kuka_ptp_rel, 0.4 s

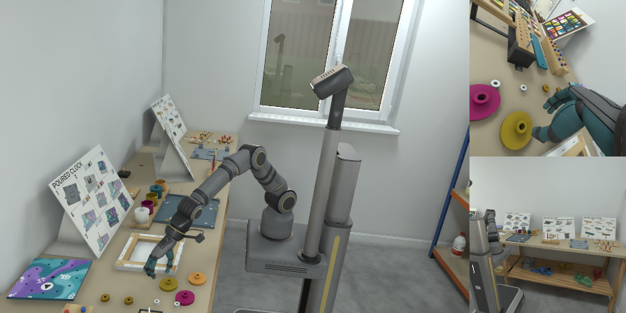R joints -34 34 17 84 -23 27 20, 444 421 871, 0 0 -100, 73 69 0, 36, tips 13 15 104, 17 64 105, 4 64 105. Torso joints 447. Base. Camera 228 1388 1625, 2 -94 -34, -99 -6 9

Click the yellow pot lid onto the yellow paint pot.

PTP_REL {A1 -1.47, A2 -2.44, A3 -0.81, A4 3.51, A5 -0.65, A6 -1.06, A7 2.25}
